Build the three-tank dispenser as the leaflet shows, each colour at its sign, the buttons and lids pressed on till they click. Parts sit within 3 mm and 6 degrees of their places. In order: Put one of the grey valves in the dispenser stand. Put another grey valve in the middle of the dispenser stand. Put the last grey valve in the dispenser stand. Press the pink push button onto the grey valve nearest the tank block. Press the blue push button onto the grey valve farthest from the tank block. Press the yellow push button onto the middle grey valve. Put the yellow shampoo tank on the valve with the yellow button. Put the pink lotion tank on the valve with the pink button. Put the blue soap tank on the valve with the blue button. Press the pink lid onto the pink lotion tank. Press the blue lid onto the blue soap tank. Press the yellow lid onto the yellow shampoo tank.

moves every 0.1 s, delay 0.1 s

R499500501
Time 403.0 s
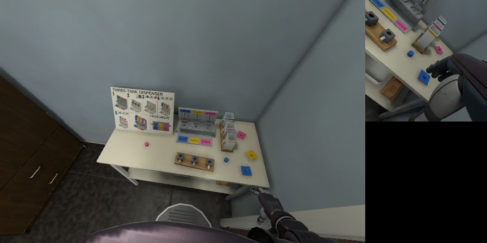C551 R571647263500600500512500599080t513490603i518589604m503590605r489590602l476588586e562598174 E507552

hold
Ri501500500r500491501l500498501
Rm501500500r500464495l502480506
Ri502500500m502500500r502446473l505455497
Rr502455456l506448474
Rl504465460
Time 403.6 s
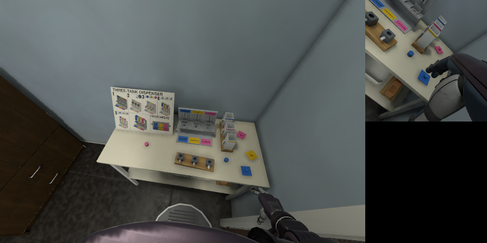C551 R571647263500600500512500599080t513490603i519589604m504590605r489556597l478568591e562598174 E507552

hold
Rl500499486
Rt500501500i500499500m500499500r500500495l500501495
R502500502501499496500t500512501i500485501m500488500
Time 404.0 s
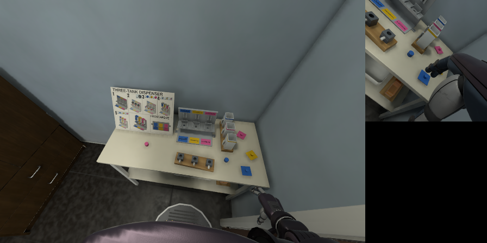C551 R571647263500600500512500599080t513489603i520589604m505590605r491533559l482532552e562598174 E507552

R507500503502497490500
R508500501503495486500t500515501i500487500m500488500
R505501497504493484500t500511500i500496500m500488500
R500503494505491484500t500506500i500495500m500495500
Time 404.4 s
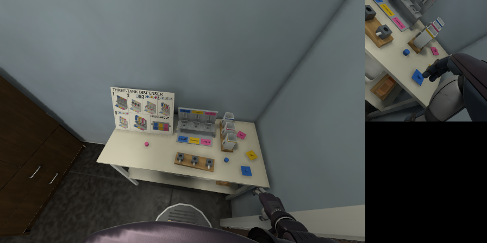C551 R574647264511599503508496600062t513501604i520574605m505578605r491533555l482533550e561598173 E507552

R495505492505490485500t500504500m500495500
R491507491504488487500t500507500i500496500
R487509491504486488500t501523496i499490499m500490498r500501498l501500498
R483512491503484490500t500509499i500495500m500495499r500501500l501500500
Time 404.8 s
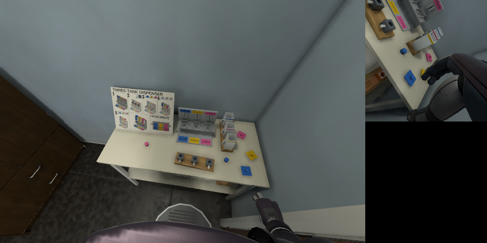C551 R573648261531594513492489599049t513509605i520570605m505571605r491533555l482533550e555593168 E507552

R481514491502483492500t500495500i500501500m501500500
R479515491501482495500m500504501r500500501e503490495
R479516491500482496500e493497497
R479517490498482497500e488500498
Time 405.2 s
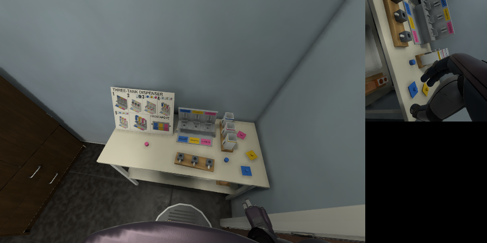C551 R566654257537590524467488594041t513514604i520567605m506568605r491534555l482533550e554588165 E507552

R479517490497482499500e490501499
R481516488497482500500e491501499
R482514486497481501500e491501499
R484514488497484501500e500501500
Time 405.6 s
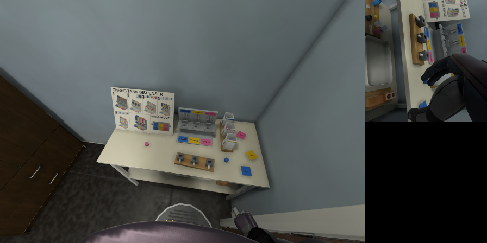C551 R558661252533590530445492583046t513510604i520569605m505569605r491534555l482533550e550589165 E507552

R486516493498490501500e512502503
R491514497498495500500e515502504
R495507500
hold
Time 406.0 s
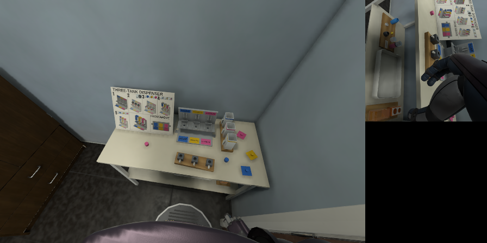C551 R553667248527591532432494573046t513510604i520569605m505569605r492534555l482533550e552589165 E507552

hold
hold
R500500501
B501501501
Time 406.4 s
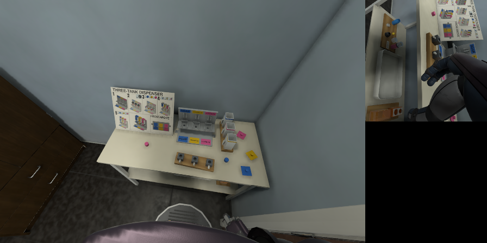C551 R552667248527591532432494573046t513510604i520569605m505569605r492534555l482533550e552589166 E507552

B504507507
B510518517
B517532530
B522543540
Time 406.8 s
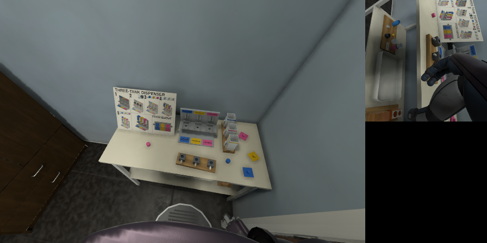C551 R551667249526591532432494573046t513510604i520569605m505569605r492534555l482533550e550590167 E507552

B526551547
B528555551
B529557553
B529556552
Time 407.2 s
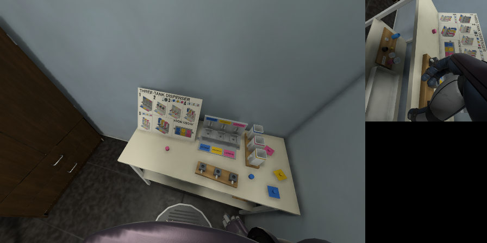C551 R552667248527591532432494573046t513510604i520569605m505569605r492534555l482533550e551590165 E507552

B526550547
B522542540
B516532530
B510519518
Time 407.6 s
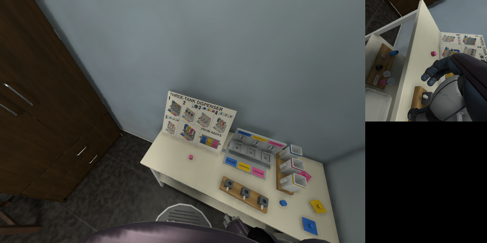C551 R553667248527591532432494573046t513510604i520569605m505569605r492534555l482533550e553589164 E507552

hold
hold
hold
hold
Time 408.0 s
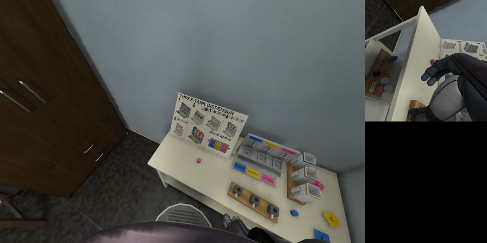C551 R553667248527591532432494573046t513510604i520569605m505569605r492534555l482533550e553589165 E507552

R498500502500500500500
hold
hold
hold
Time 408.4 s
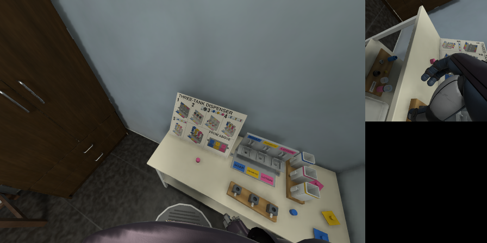C551 R552667248526591532432494573046t513510604i520569605m505569605r491534555l482533550e553589165 E507552

R504498509501499499500
R507497519502497498500
R513500531504494497500
R518504539505491496500
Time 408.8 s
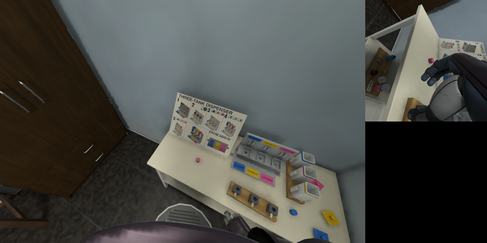C551 R554667252527590534431494572046t513510604i520569605m505569605r492534555l482533550e554592167 E507552

R522506543505491495500e530526529
R523507544503491495500e527526532
R523509543502492495500
R522510542500491495500
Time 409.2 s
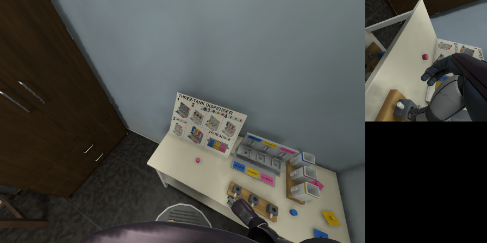C551 R562669268528586543422494562046t513510604i520569605m505569605r492534555l482533550e565602178 E507552

R519511534499492496500
R514511524498493497500
R507507512498496498500
hold
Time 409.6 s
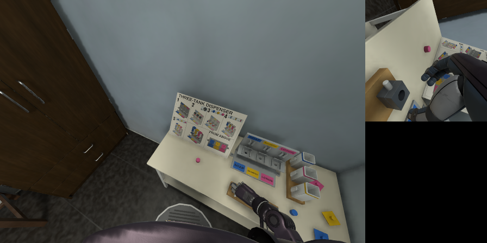C551 R571673282527585545415499553046t513510604i520569605m505569605r491534555l482533550e576608191 E507552

hold
R499500500
R499502501
R499508501
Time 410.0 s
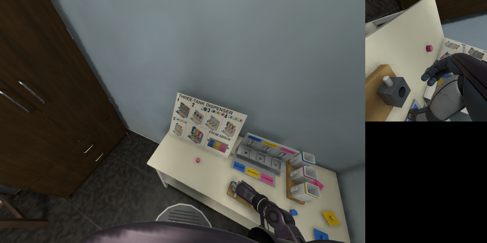C551 R571674283527585545415500552046t513510604i520569605m505569605r492534555l482533550e578608193 E507552

R499515500501500500500e498504504
R499518500e498505506
R498518501e499505507
R498516501e500504507
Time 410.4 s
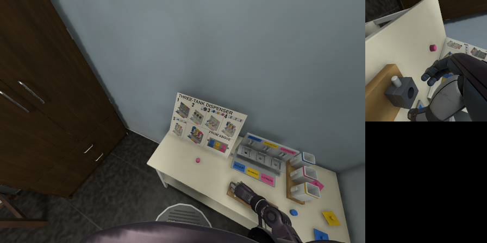C551 R571679283527585546415499552046t513510604i520569605m505569605r492534555l482533550e577609195 E507552

R499513501e500504506
R499509500e500502504
R499506500e500502502
Re500501501
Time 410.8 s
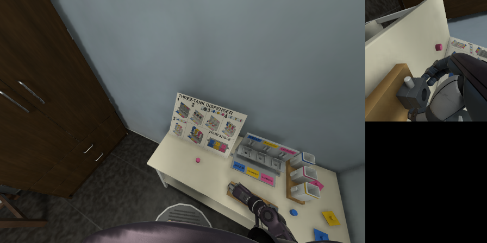C551 R571685283527585546414500552046t513510604i520569605m505569605r491534555l482533550e577611197 E507552

hold
hold
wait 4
Rt500506500i500495500m500495500
hold
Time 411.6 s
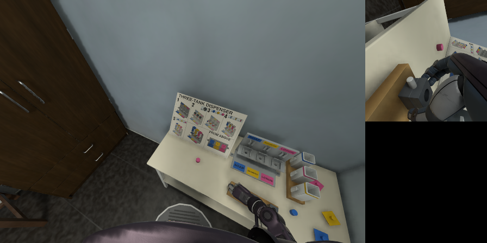C551 R571685283527585546415500552046t513510604i520569605m505569605r491534555l482533550e577611197 E507552

Ri500495500m500495500
R499500501t500504500i500495500m500495500
Rt500504500i500495500m500495500
Ri500495500m500495500
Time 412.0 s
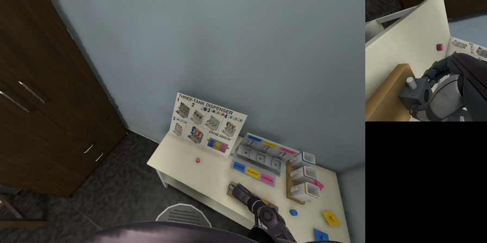C551 R571685283527585546415500552034t513515604i520562605m505563605r492534555l482533550e577611197 E507552

Rt500504499i500498499m500498499
Rt501515497i500494499m500494498r500500498l500500498
R499500501t502525493i499490497m500490496
Rt502527492i499488497m500488496r500500497
R499498501t502527492i498486497m499487496l500500498
R499496501r500500498
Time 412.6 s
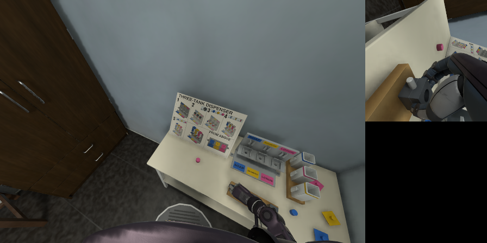C551 R571685283527585546415500552030t513518604i520561605m506561605r492534553l482533548e577611197 E507552

R499492501r500500498l501500498
R499488501r500500498l501501498
R499485500
R499483500r500500498l500500498
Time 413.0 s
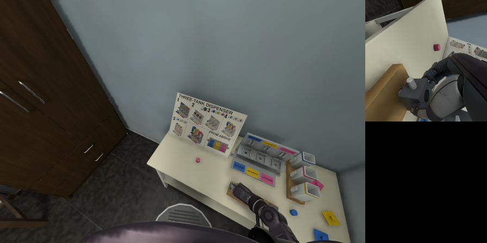C551 R571681283527585546415500552030t513518604i519561605m505561605r492534551l483534546e577610196 E507552

R499486501
R499493501
Rr500501498l500501499
hold
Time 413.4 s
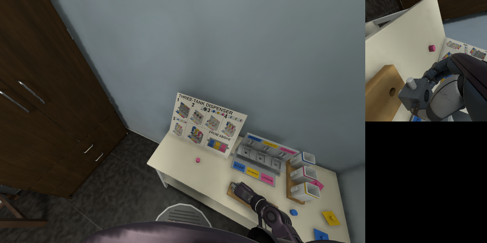C551 R571677283527585546414500552030t513518604i519561605m504561605r492534549l482534544e577609194 E507552

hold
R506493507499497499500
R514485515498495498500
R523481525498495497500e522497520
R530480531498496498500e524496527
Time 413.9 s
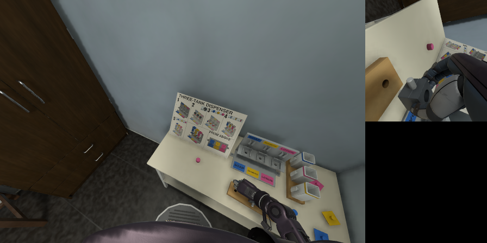C551 R575673287527585546412502548030t513518604i519561605m504561605r492534548l482535544e581608197 E507552

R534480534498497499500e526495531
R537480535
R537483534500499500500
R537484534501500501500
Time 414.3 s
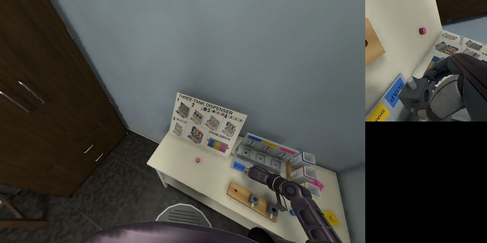C551 R591665302526585545411504545017t513526603i519556605m504555604r492534548l482535544e593606212 E507552

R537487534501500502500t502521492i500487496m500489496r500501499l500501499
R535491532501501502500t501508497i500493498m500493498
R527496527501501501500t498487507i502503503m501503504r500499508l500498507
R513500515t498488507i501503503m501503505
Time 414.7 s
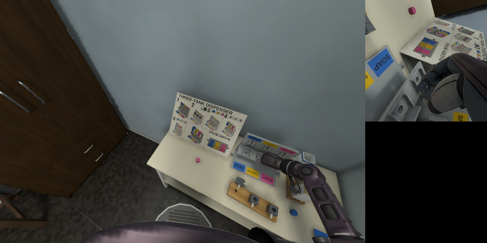C551 R605661313524585546411501545000t514542598i519548603m504546601r492535547l482535543e597605222 E507552

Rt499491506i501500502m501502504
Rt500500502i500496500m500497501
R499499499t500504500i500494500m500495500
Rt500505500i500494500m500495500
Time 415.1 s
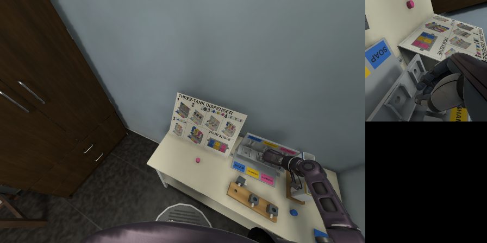C551 R607661316524585546411501545003t513532605i520548605m505547605r492534556l482533550e597605227 E507552

R499498500498500501500t500490500i500509500m500510500
R496496499493501505500t500476500i501523500m500523500
R493494497488502508500t500476500m500523500
R489496493484503509500i499516500
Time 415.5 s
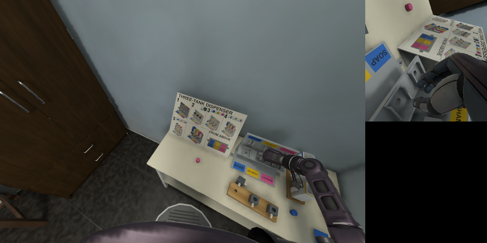C551 R606660315521589541411500546025t513521605i521559606m505559606r492534556l482533550e598604228 E507552

R485499490483503510500i499506499
R481502487483503510500
R480502485484503510500
R480502486485503510500t500499500
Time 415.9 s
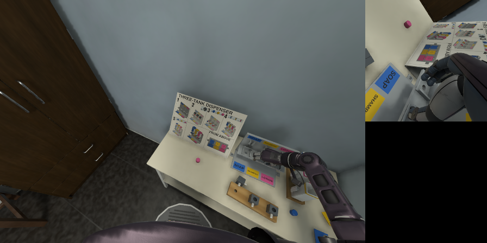C551 R599660310509598518414499550046t512510605i520569605m505569606r492534556l482533550e600602231 E507552

R485501489488502508500
R491501494493501505500
hold
hold
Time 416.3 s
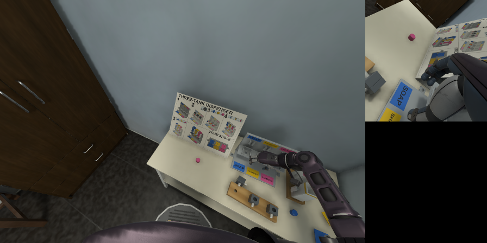C551 R594661306500600504415498553047t512509605i520569605m505569606r492534556l482533550e601601232 E507552

hold
R499501500
R499506500e500507500
R499515500e501515500
R499523500e500522501
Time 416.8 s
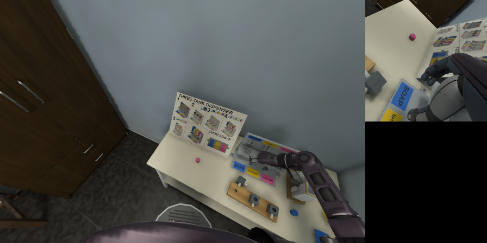C551 R594661306500600504415498553047t512509605i520569605m505569606r492534556l482533550e601601232 E507552

R500526500e499524502
R499525500e499524501
R499521500e500522500
R499514500e502518499
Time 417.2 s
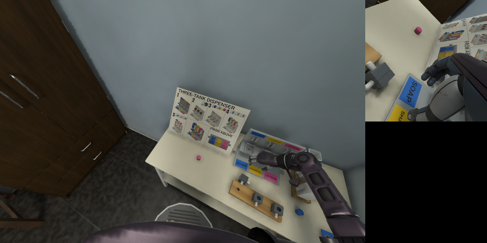C551 R594663306499600504415497553047t512509605i520569605m505569606r492534556l482533550e600601233 E507552

hold
hold
hold
hold
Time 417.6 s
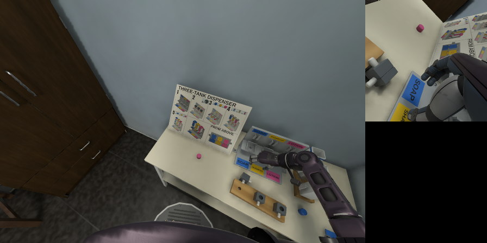C551 R594661306500600504415498553047t512509605i520569605m505569606r492534556l482533550e601601232 E507552

hold
R498497499494501503500
R496495497488502507500e505494512
R492496493485503509500e508489513
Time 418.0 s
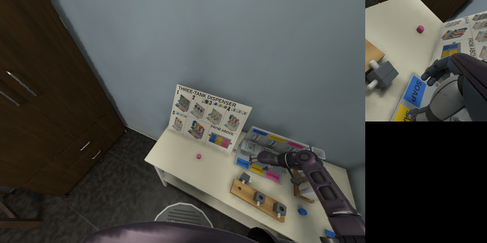C551 R594660305497600499416498553047t512509605i520569605m505569606r492534556l482533550e601601233 E507552

R488498489484504510500e509488510
R482500485484504510500e507490508
R478501484484503510500e505492508
R479504487484502510500e502496512
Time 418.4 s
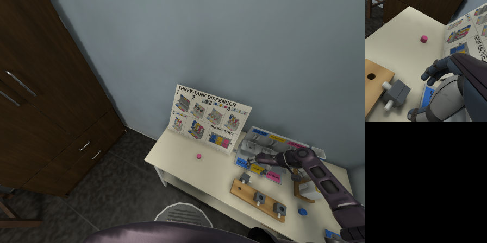C551 R588660300482596477419499558047t512509605i520569605m505569605r492534556l482533550e604597237 E507552

R483506492485502509500e498500515
R489505496491502505500
R495502498496501502500
hold
